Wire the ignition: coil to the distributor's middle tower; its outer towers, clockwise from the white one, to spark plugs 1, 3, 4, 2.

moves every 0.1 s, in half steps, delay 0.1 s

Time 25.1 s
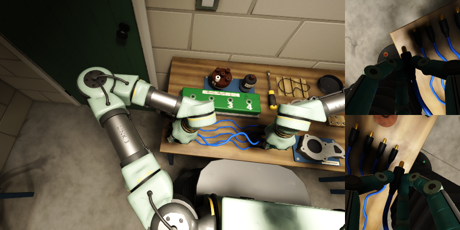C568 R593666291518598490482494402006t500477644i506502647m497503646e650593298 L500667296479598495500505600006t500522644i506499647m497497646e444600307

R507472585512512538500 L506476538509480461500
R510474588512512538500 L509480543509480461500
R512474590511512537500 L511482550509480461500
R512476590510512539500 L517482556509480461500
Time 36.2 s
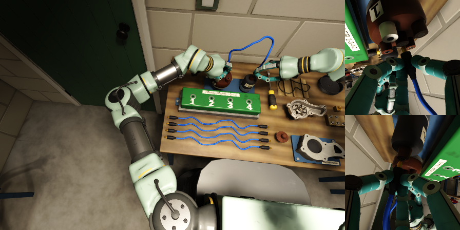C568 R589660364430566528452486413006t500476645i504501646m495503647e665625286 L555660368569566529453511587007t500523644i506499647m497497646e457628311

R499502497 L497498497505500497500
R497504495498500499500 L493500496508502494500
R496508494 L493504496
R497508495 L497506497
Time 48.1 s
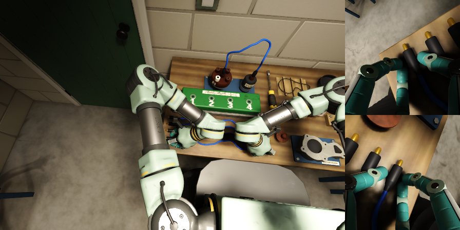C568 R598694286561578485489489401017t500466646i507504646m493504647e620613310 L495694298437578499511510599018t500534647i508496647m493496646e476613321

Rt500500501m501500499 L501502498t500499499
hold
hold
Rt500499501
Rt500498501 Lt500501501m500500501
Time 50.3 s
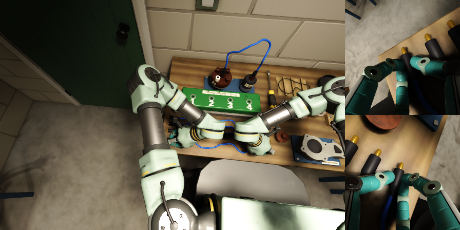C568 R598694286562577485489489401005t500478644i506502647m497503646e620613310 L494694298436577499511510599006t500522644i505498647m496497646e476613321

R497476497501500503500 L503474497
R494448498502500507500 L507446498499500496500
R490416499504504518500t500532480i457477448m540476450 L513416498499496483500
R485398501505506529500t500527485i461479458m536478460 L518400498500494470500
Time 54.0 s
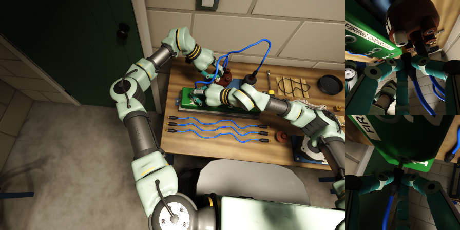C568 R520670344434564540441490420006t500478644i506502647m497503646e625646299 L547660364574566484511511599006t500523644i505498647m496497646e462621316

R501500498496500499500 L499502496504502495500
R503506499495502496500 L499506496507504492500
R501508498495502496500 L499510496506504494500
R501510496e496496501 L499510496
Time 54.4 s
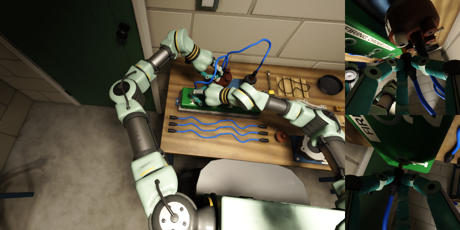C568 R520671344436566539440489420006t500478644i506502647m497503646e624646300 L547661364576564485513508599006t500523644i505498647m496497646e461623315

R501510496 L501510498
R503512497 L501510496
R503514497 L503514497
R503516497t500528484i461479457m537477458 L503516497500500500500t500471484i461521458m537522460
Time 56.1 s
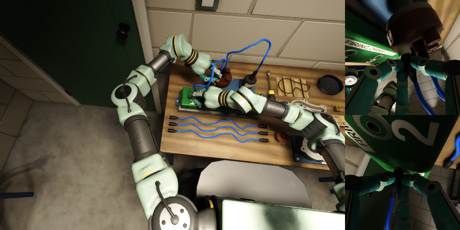C568 R520675344435564541441491420005t500480642i505503647m496504647e624649298 L546665364577562486514505599006t500522644i504498646m495497646e462626314

R502544501m543473440 L503540497
R500540500 L503536497
R500528500 L503526497
R498510499m546473439 L503514497
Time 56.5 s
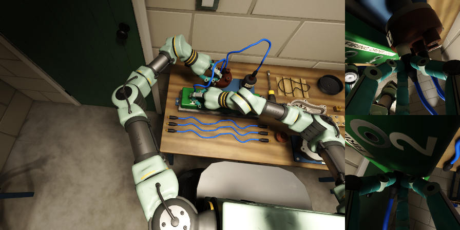C568 R521676344435564541441491420004t500481642i502503646m493504647e624649298 L546665364577562486514505599006t500522643i503498646m495497646e462626314

R499502497 L503508497
R499498497 L501502496
R499498497 L502502494
hold
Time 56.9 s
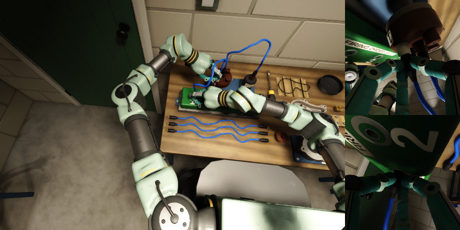C568 R521676344436566539440489420005t500481642i503503647m494505647e624648298 L547665364576563485514507599006t500522643i504498647m495497646e462625314

hold
R501496498 L501498496
R501494498 L501494496
R501492498 L501490496
R501490498t500529483i460476449m543474448 Lt500466477i457524444m542525446
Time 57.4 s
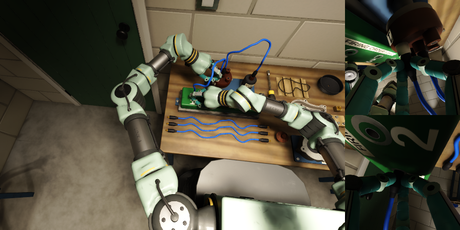C568 R521676344436566539440489421005t500481642i503503647m494505647e624648299 L547665364576563485514507599006t500522644i504498647m496497646e462625314

Rt500526485i462477454m541475453 L501490496t500470483i460523454m538523456
Rt500530482i459475447m543474446
Rt500534478i457475440m545473439 Lt500467479i458524447m541524449
Lt500463475i456525440m542525442
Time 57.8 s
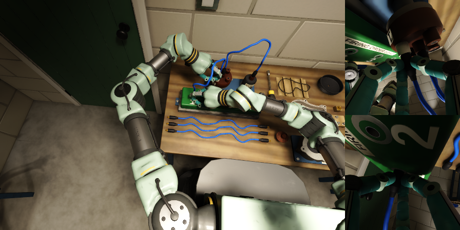C568 R520675344436566539440489421005t500480642i503503647m495504647e624648299 L547665364576563485514508599006t500522644i505498647m496497646e461625314

hold
Lt500479488i464520462m533520465
Lt500515500i497501497m499501499
Lt500522499i502498499m497499500
Lt500524498
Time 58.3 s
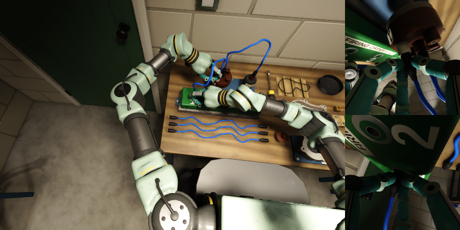C568 R521675344436566539440489421005t500480642i503503647m495505647e624648299 L547664364576563484514508599011t500528644i506499647m495498646e461625314

Lt500508501i500498500
Lt500494502
Lt500489503
L502498494t500492502m501501500
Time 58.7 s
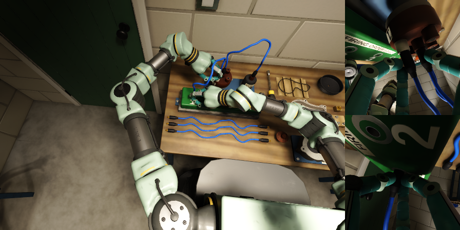C568 R521675344436566539440489421005t500480642i503503647m495505647e624648299 L547664364576563485514507599022t500540645i508496647m493495647e461625314

Lt500496501m501502500
Lm501501500
hold
hold
hold
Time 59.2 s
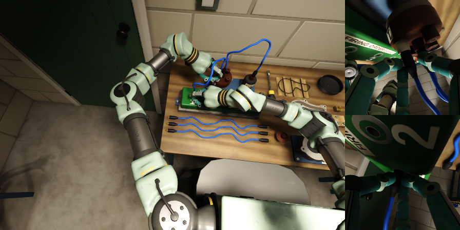C568 R520675344436566539440489421005t500480642i503503647m495505647e624648299 L547664364576563485514507599018t500534646i508496647m493496647e461625314

hold
L504498495
hold
hold
R501492496
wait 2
Rt500501498i479487482m522486482
Rt500482500i503501500m498499499
Rt500477499
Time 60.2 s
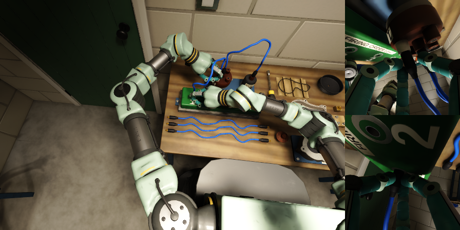C568 R520675344436566539440489421007t500477643i504501647m494503647e623648299 L547664364576563485514507599018t500534646i508496647m493496647e461625314

Rt500479498i502503500 L501496496
Rt500497502
Rt500508504
Rt500511504m501499500
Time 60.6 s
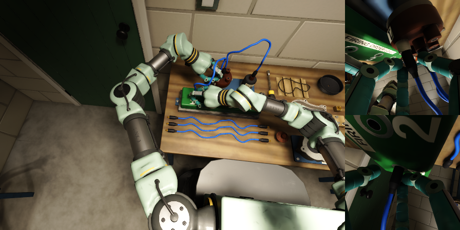C568 R520674344436566539440489420023t500458643i507503647m492504647e624648299 L547664363576563485514507599018t500534646i508496647m493496647e461625314

Rt500508502m502499500
Rt500504500m503498499
Rm504498499
Rm504497498
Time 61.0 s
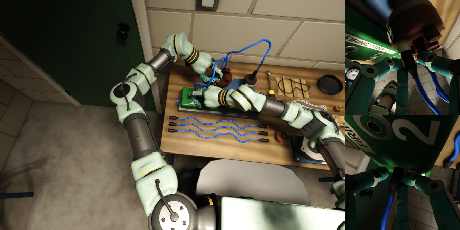C568 R520675344436566539440489420016t500468646i508504647m493505647e624648299 L547664363576563485514507599018t500534646i508496647m493496647e461625314

Rm504497497
hold
Rm503496496
R505494497 L499494497
R516482489m502496497 L484482499
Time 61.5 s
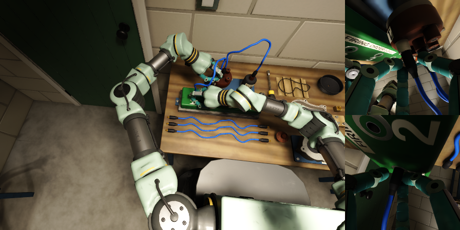C568 R520675344436566539440489420016t500469645i508504647m493504646e624648299 L547664364576563485514507599018t500534646i508496647m493496647e461625314

R535464478 L463464502
R556446466499498496500m502496499e553458505 L439444507
R572436455497496490500m501499501e564438509 L420428511
R578440450492492480500t500499501m500502502 L408420511499500502500
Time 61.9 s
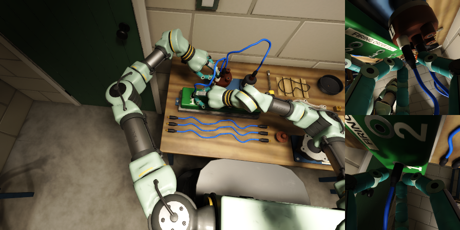C568 R527669340437567539441490420015t500469645i508504647m494501645e632642299 L539658365576563485514507599018t500534646i508496647m493496647e456620313

R581452449489488471500t500498501m499503501 L401420506500502506500
R577462454486486466500 L401430492501502515500
R574470457485484463500 L407444475504502527500
R568476460485484463500 L424466457503504535500
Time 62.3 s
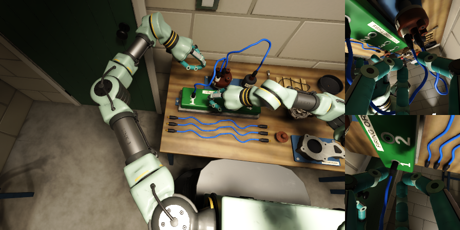C568 R541661332447579530444494417017t500467646i508504647m493503646e640626301 L521645366572567485514507599018t500534646i508496647m493496647e448609310

R565480463485484463500 L442486447503504541500
R563484464485484463500 L460504442504504544500
R560486466485486463500 L472516440504504546500
R560490466486486461500 L481522439504504546500
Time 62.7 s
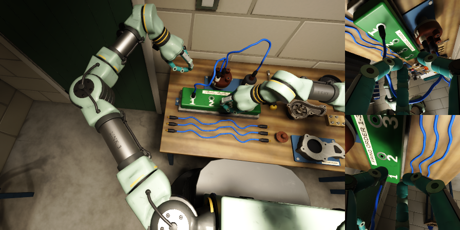C568 R552659325463591518452498412017t500467646i508504647m493504646e642613303 L510644357554583486514508599018t500534646i508496647m493496647e442602305

R560492465488486462500t500499500 L485524438504504546500
R560496465485484463500 L485526438504504544500
R560498465485484463500 L485526438504504544500
R560502466485486463500 L485526438504504544500
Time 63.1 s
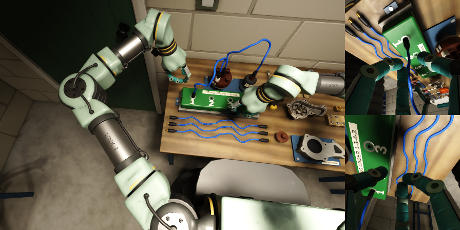C568 R563658319484598507460500409018t500466646i508504647m493504646e642603303 L506649347529595488514509599018t500534646i508496647m493496647e440597303

R560504466487486464500 L485528438504504546500
R561508464487486464500 L488528437504504546500
R560510466487484464500 L488528437504504546500
R560512466485484463500 L488528437504504544500
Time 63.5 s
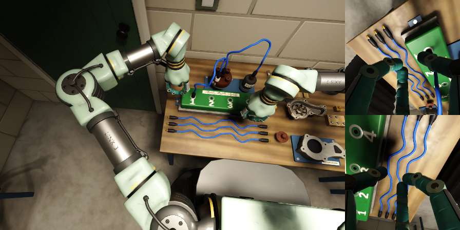C568 R574659312506600497468499405018t500466646i508504647m493504646e640595303 L502655336502599490513510599018t500534646i508496647m493496647e443593305

R560516466485486463500 L485528438504504544500
R559518463488486462500 L485528438504504544500
R559522463488486462500 L485530438504504546500
R558524465487484464500 L485530438504502546500
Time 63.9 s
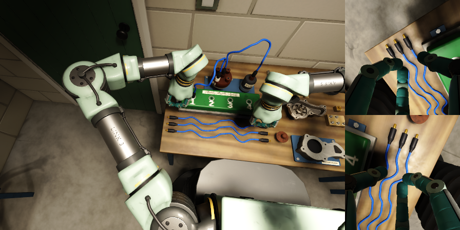C568 R585663306529595490476497403018t500466646i508504647m493504646e636591304 L498660326475597494513510599018t500534646i508496647m493496647e449590308

R558528465485484463500 L486534436504502544500
R558532465485486463500 L488538437504504544500
R554538465487486464500 L491546438504504544500
R537550470489488471500 L498556449502502537500
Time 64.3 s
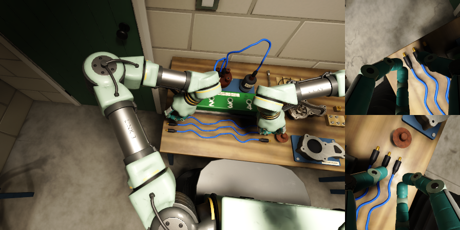C568 R596668300550585485484492402018t500466646i508504647m493504646e630591306 L495667315450586497512510599018t500534646i508496647m493496647e461591315

R520560479493490478500 L505564460504502527500
R504558489496494488500 L511560474501502515500
R496546494 L513548486
R492526497501500498500 L511528493
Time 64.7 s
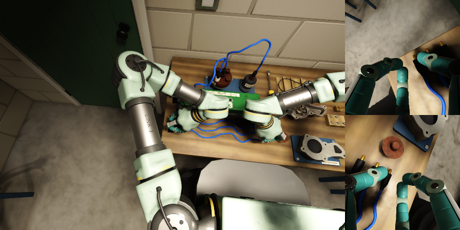C568 R600678297561577484489489401018t500466646i508504647m493504646e624598309 L495677309437577499512511599018t500534646i508496647m493496647e472600320

hold
R499502497
L501498498
hold
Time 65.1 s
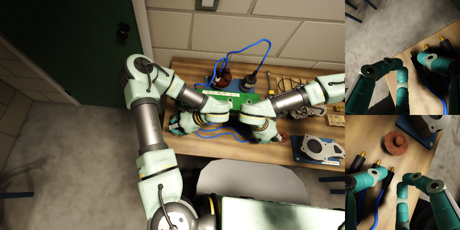C568 R599680297562577484488489401018t500466646i508504647m493504646e623599309 L496680309436577499512511599018t500534646i508496647m493496647e473602320

hold
hold
hold
L500498500
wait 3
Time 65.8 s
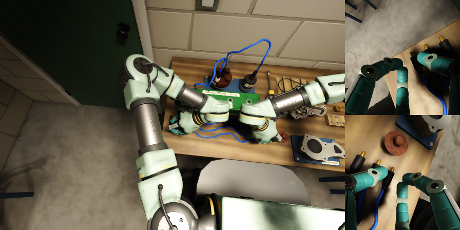C568 R599680297562577484488489401018t500466646i508504647m493504646e623599309 L496680309437577499512511599018t500534646i508496647m493496647e473602320

R495506496501500504500 L506504494501498496500
R490514492502500507500 L511514491501498492500
R482528490501500511500 L520528486500498487500
R479536489502500513500 L522536484499498485500
